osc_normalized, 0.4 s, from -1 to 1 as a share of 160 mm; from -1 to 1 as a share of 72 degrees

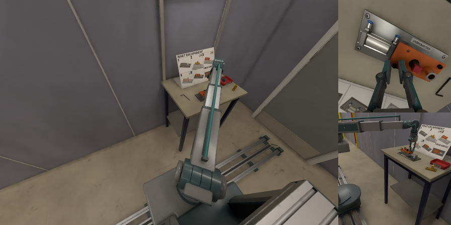R 614 -548 913, 0 0 -100, -49 87 0, 15. Base. Camera 24 137 1558, 58 -27 -77, -43 -90 0

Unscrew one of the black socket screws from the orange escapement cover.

[0.000, 0.000, 0.000, 0.002, 0.001, -0.439, 0.84, 0.000, 0.000, 0.000]
